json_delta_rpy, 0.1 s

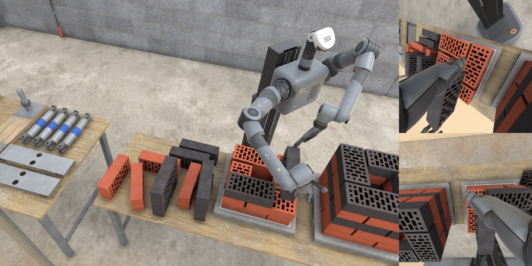R 537 -375 446, -4 94 -34, -8 -34 -94, 29, tips 58 103 74, 33 143 96, 6 153 101, -23 150 89. L 389 -180 394, 65 -10 -75, 72 38 58, 28, tips 58 -103 74, 33 -143 97, 6 -153 102, -22 -145 96. Base. Camera 826 -1210 1455, -57 40 -72, 54 84 5

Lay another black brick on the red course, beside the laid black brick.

{"left": {"grip": 0.30}, "base": {"forward": -0.2, "left": 0.0, "turn_left": -0.1}}
